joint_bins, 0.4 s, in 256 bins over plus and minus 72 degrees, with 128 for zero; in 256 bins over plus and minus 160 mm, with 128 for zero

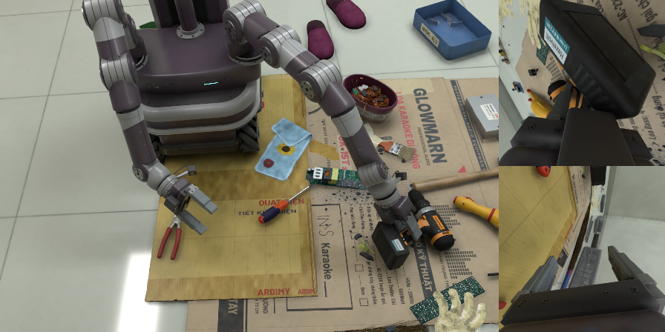R joints -13 35 84 36 133 53 -89, 540 50 148, 60 74 -32, -3 41 91, 94. L joints 37 90 -6 55 -54 11 -29, 553 604 57, 34 47 -81, -57 -58 -58, 39. Torso joints 3. Camera 1331 279 1335, -63 -7 -77, -1 100 -9

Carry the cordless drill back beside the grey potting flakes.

128 128 128 128 128 128 128 255 124 129 140 115 91 136 162 79 128
